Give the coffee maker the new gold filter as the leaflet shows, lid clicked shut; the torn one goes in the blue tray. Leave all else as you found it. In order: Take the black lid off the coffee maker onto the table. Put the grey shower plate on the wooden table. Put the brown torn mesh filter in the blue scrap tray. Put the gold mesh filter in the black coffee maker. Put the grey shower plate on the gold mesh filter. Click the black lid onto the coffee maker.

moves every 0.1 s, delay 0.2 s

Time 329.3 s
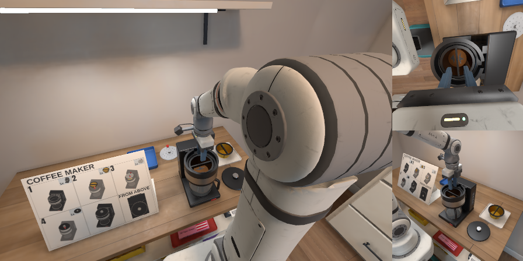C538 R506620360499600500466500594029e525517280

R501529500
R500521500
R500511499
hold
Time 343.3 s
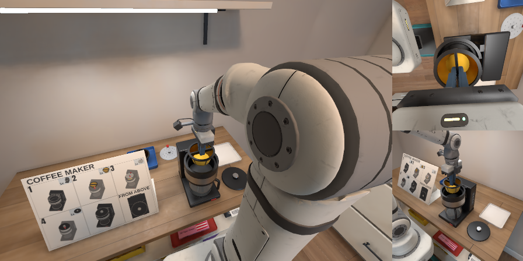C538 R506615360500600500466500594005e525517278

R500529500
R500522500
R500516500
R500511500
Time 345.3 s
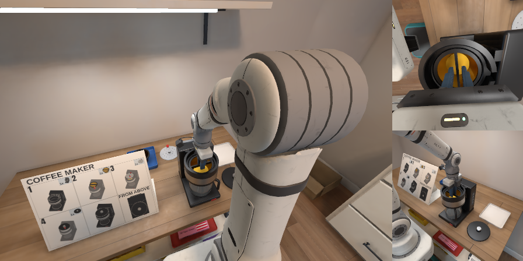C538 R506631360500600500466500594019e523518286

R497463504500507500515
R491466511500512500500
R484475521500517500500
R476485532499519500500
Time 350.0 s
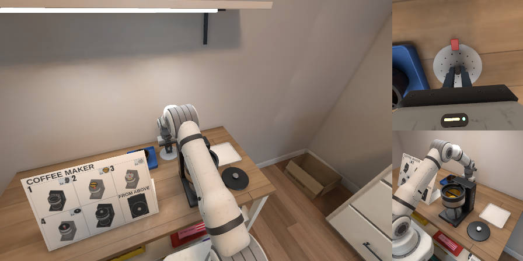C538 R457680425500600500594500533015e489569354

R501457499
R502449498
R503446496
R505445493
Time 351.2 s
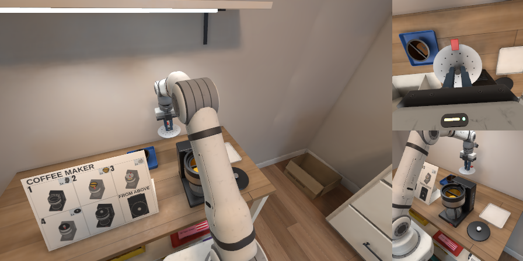C538 R466622413500600501594500533015e503536328

R531483458
R532491457
R533496456
R534499455
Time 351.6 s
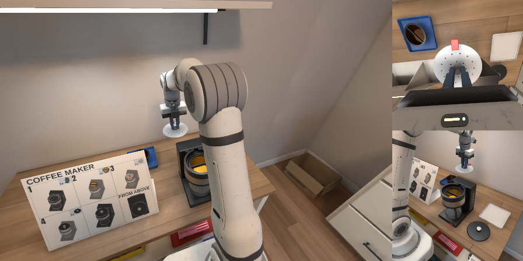C538 R479612397500600501594500533015e512525311

R534500455
R533500455
R533501457
R530505460
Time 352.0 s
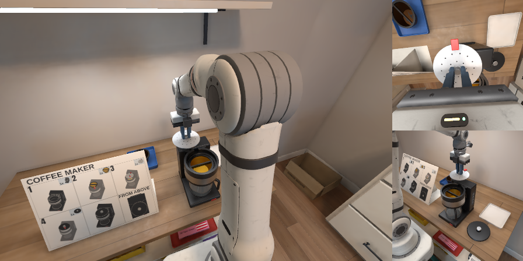C538 R493611378500600501594500533015e520519292

R526510465
R517515477
R509515488
R504510496
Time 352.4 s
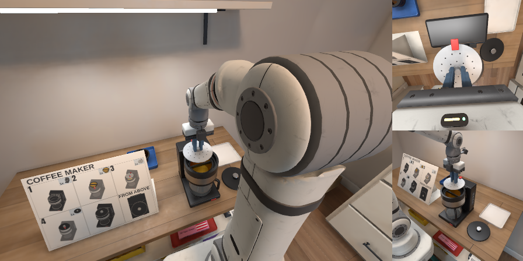C538 R505614362500600501594500533015e525517279

hold
hold
hold
hold
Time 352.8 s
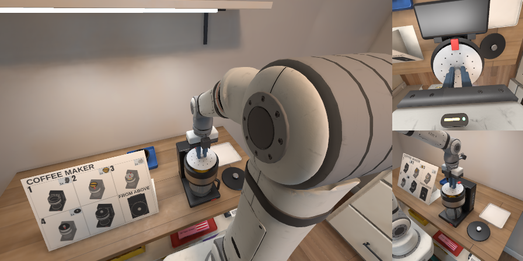C538 R506617360500600500594500533015e525517279

R499507500
R499515500
R500518501
R500516500
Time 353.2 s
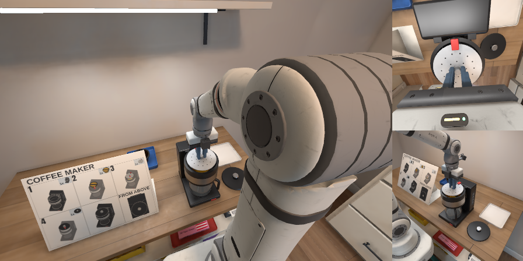C538 R506621360500600500594500533015e525517280

R500512500
R500509500
hold
hold
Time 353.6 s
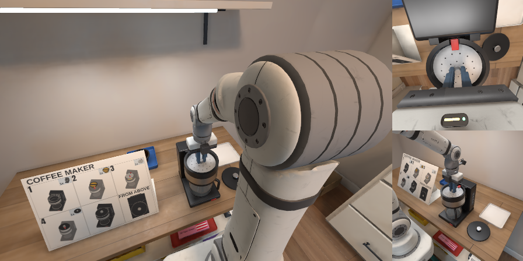C538 R506626360500600500594500533015e524517283

R500500500
hold
hold
hold
R500500500500500500514
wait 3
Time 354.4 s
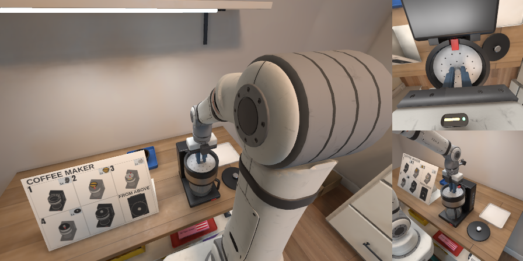C538 R506626360500600500594500533019e524517283

R500499500
R500494500
R501487500500500500523
R505481501
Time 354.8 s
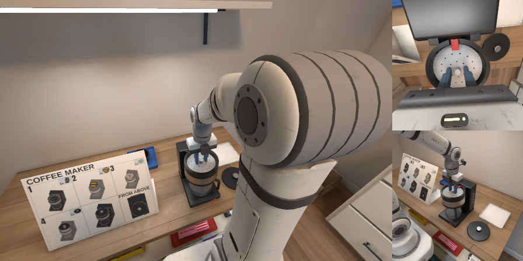C538 R506626360500600500594500533029e524517283

R511479503
R523482508
R536487513
R546494517
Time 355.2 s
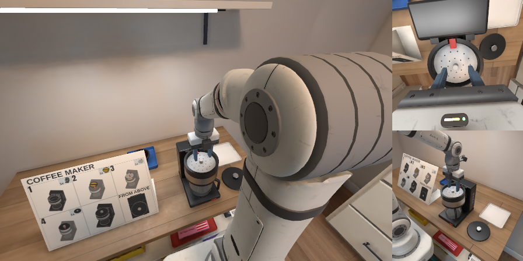C538 R509618361500600500594500533052e525517279

R550500518
R550508517
R548516517
R544527516
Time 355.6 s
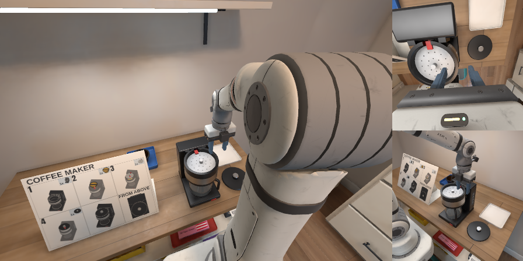C538 R529616368499600500594500533052e527517285

R538536514
R531544511
R524549508
R517552506
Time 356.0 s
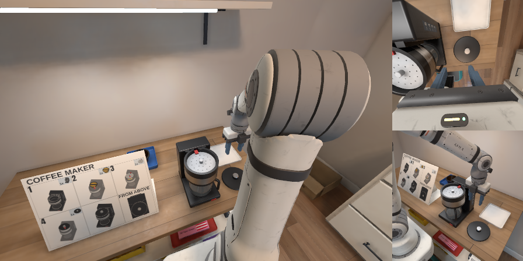C538 R546628374500600500594500533052e531520299

R512554504
R508553503
R505549501
R502539500
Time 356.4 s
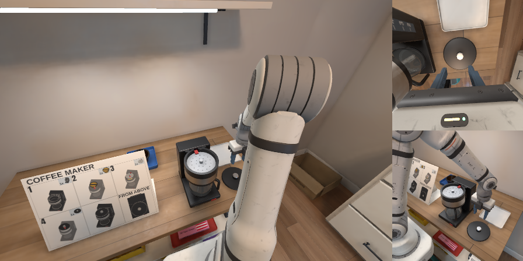C538 R553650377500600500594500533052e537526315

R501527500
R500514500
R500505500
hold
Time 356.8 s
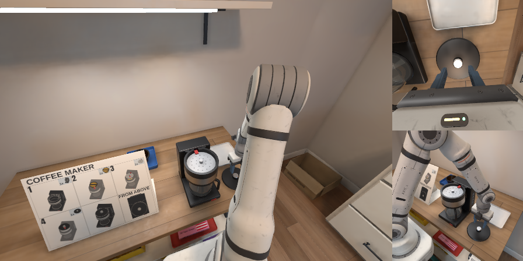C538 R554665377500600500594500533052e540531324

hold
hold
R500506500
R500512500
R501520500
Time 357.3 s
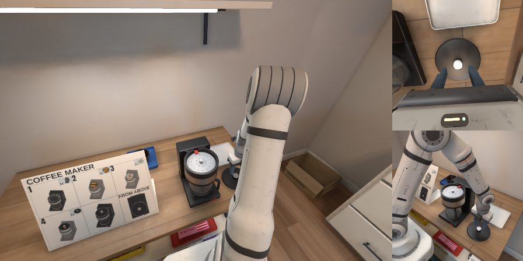C538 R554666377500600500594500533052e540532325

R501523500
R500521500
R500515500
R500507499
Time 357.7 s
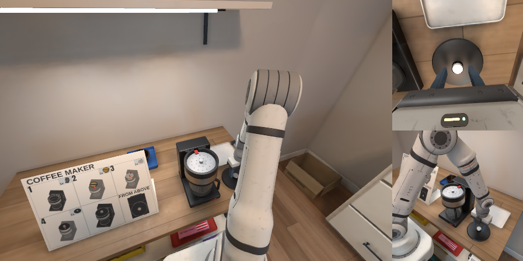C538 R555675377500600500594500533052e542536331

R500502499
R500500500
R500500500500500500460
R500500500500500500460
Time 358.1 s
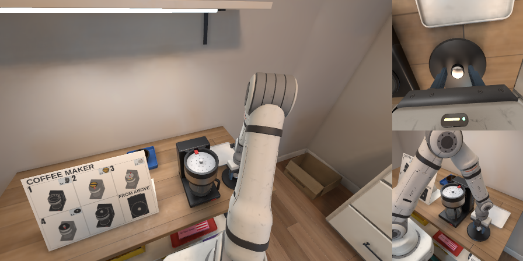C538 R555678377500600500594500533052e542537333

R500500500500500500460
R500500500500500500460
R500500500500500500463
hold
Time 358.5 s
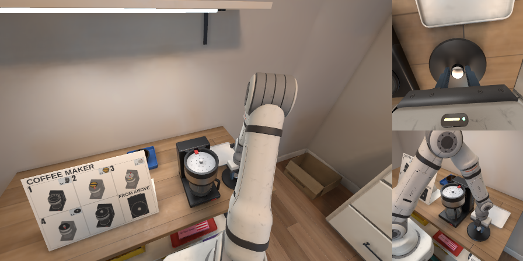C538 R555678377500600500594500533031e542537333

R500498500
R500491500
R500481500
R500467500
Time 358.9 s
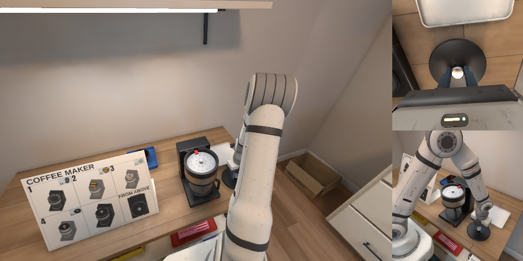C538 R554676377500600500594500533031e542536331

R500455500
R500447500
R500445499
R499444500
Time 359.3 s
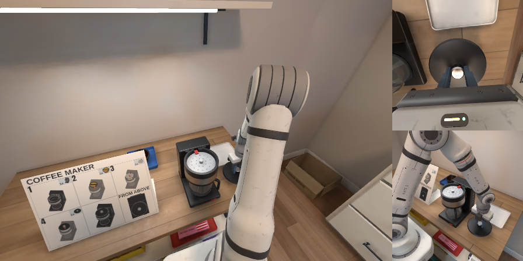C538 R555659377500600501594500533031e538528319

R498443500
R495443498
R491445497
R484447495
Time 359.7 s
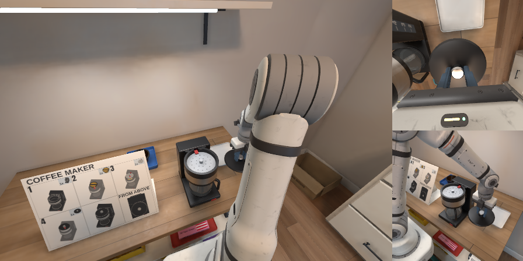C538 R553635377500600500594500533031e534521303

R477450492
R469456489
R461464486
R454475484
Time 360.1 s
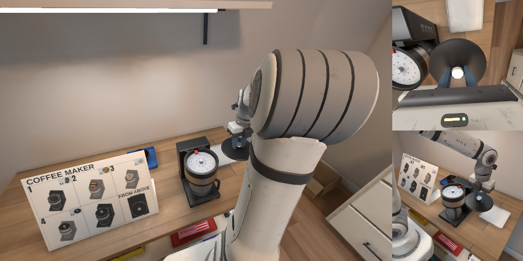C538 R544613373501600501594499533031e529518288

R450484483
R448494482
R448502482
R453511484
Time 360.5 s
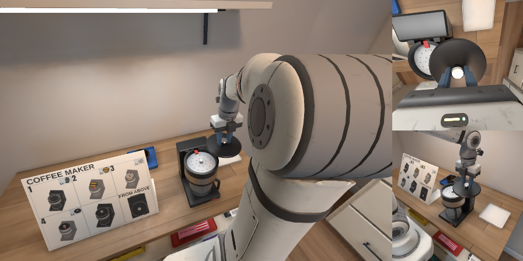C538 R524605366501600501594499533031e526517277

R461517487
R475521492
R488521496
R496514498
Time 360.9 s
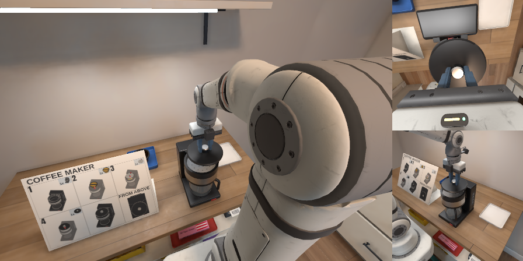C538 R507611361501600500594499533031e526517276

hold
hold
hold
hold
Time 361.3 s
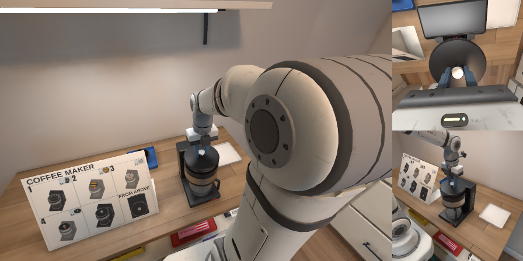C538 R506615360500600500594500533031e525517277

R500504500
R500509501
R500510501
R500509500
R500507499
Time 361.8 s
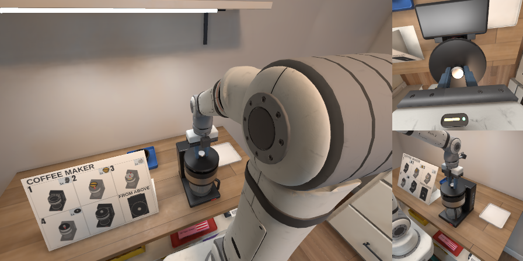C538 R506618360500600500594500533031e525517279

R500506500
R500506501
R501506500
R501509500
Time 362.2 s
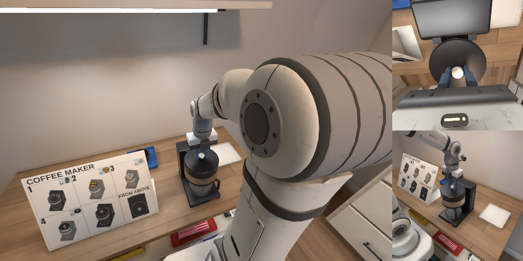C538 R506620361500600500594500533031e525517280

R501511500
hold
R500509500
R500505500
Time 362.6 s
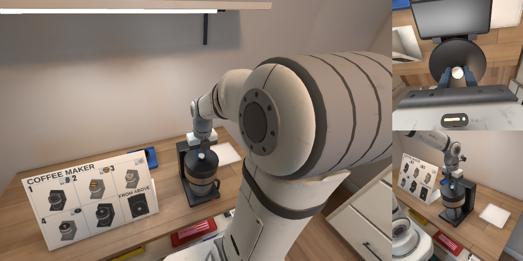C538 R506620361500600501594500533031e525517281

R500500500
R500498500
R500497500
hold
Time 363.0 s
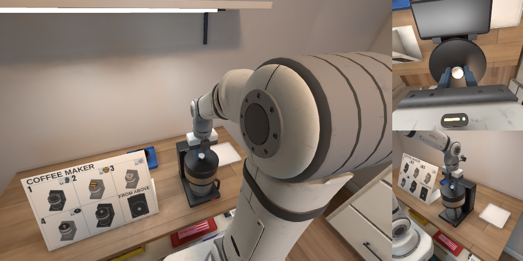C538 R506620360500600501594500533031e525517280

hold
R500500500500500500500
hold
hold
hold
R500500500500500500519
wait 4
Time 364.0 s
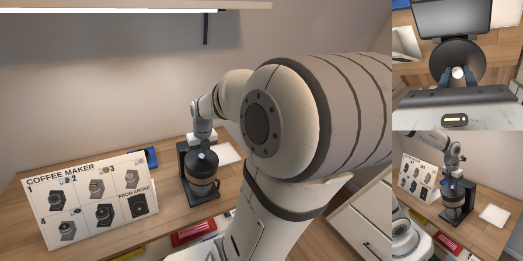C538 R506620360500600501594500533036e525517280

hold
R500496500
R500488500
R501478499500500500535
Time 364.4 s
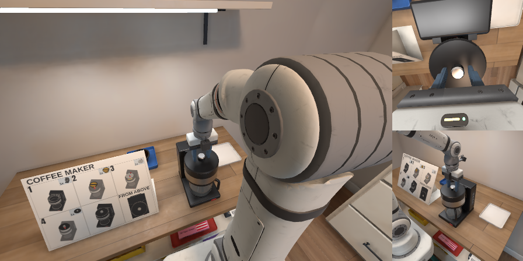C538 R506620360500600501594500533050e525517280

R501468498
R501463494
R503465487
R505472478
